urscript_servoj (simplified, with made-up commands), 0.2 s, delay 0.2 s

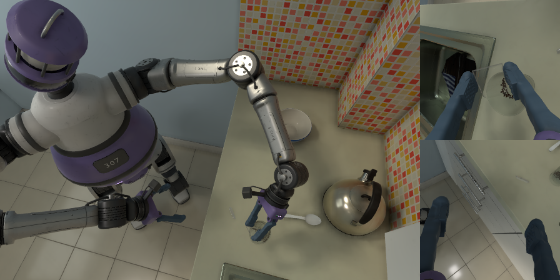R joints 121 8 -123 102 -38 19 -30, 425 121 142, 3 67 -74, 100 -4 0, 100. L joints -66 134 48 71 -23 56 -116, 624 291 144, 21 -63 -74, -88 21 -43, 36. Torso joints 255. Camera 703 144 952, -44 21 -87, 51 86 -6
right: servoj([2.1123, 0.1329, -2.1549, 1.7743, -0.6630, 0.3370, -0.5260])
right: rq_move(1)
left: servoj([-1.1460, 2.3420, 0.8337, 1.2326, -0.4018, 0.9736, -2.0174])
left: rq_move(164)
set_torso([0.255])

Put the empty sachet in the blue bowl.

right: rq_move(0)
left: servoj([-1.1647, 2.3552, 0.7887, 1.1719, -0.2305, 1.0122, -2.0587])
left: rq_move(173)
